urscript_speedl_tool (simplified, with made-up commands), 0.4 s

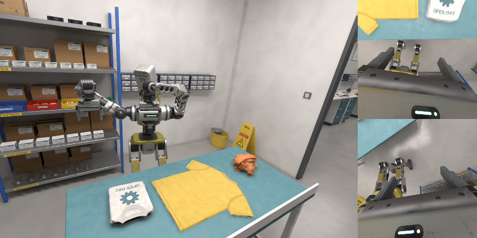R -507 404 1000, 0 100 0, -96 0 -28, 110. L -148 381 965, 0 100 0, -96 0 -28, 110. Base. Camera 1555, 3 34 94, 100 -8 0

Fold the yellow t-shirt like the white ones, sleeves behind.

right: speedl(in_tool([-0.002, 0.001, 0.000, 0.00, 0.00, 0.00]), a=5)
right: rq_move(0)
left: speedl(in_tool([0.000, 0.000, 0.000, 0.00, 0.00, 0.00]), a=5)
left: rq_move(0)
set_base([0.000, 0.000, 0.396])
